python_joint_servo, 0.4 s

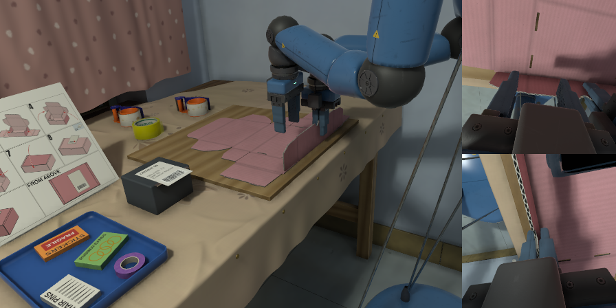R joints -25 -1 97 0 -95 -69, 395 -68 51, 1 0 -100, 100 8 1, 7. L joints -23 1 105 2 -102 28, 419 59 113, 5 -7 -100, 7 -100 7, 59. Torso joints 770. Base. Camera -94 785 434, 65 -64 -41, -73 -67 -11
right.servo_j([-0.440, -0.024, 1.690, -0.002, -1.660, -1.210])
right.gripper.move(0.007)
left.servo_j([-0.406, 0.014, 1.838, 0.040, -1.778, 0.485])
left.gripper.move(0.059)
torso.move(0.770)
base.move(0.000, 0.000, 0.000)

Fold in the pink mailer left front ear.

right.servo_j([-0.434, -0.019, 1.650, -0.001, -1.635, -1.210])
right.gripper.move(0.000)
left.servo_j([-0.188, -0.328, 2.051, 0.194, -1.496, 0.252])
left.gripper.move(0.001)
torso.move(0.769)
